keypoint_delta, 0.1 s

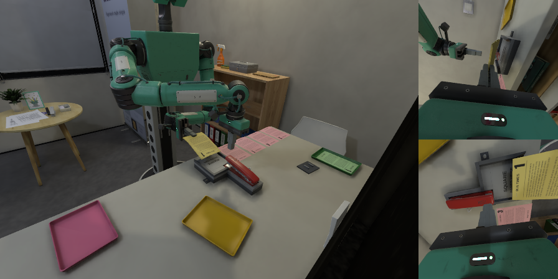R 99 373 625, -1 100 0, -63 0 77, 0. L -58 410 763, 63 1 -77, 0 100 1, 3. Base. Camera 1361, 2 49 87, 100 -4 0

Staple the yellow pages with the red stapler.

R500500500503501497497501504 L499493502500492500499501501
